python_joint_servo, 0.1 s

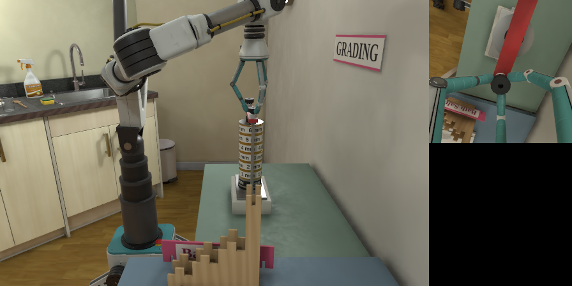R joints 130 67 -105 94 -76 107 -139, 479 -367 352, 0 0 -100, 97 -24 0, 25, tips 0 -19 199, 17 8 199, -16 11 199. Torso joints 301. Base. Camera 355 -1303 569, 0 95 -33, 100 -1 -2
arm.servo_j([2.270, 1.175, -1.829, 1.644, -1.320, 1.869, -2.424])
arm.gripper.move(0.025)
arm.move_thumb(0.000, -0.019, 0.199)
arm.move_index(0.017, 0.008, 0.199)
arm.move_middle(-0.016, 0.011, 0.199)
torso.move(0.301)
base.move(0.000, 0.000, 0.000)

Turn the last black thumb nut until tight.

arm.servo_j([2.287, 1.171, -1.853, 1.640, -1.313, 1.865, -1.808])
arm.gripper.move(0.010)
arm.move_thumb(0.000, -0.009, 0.196)
arm.move_index(0.004, 0.004, 0.195)
arm.move_middle(-0.003, 0.001, 0.194)
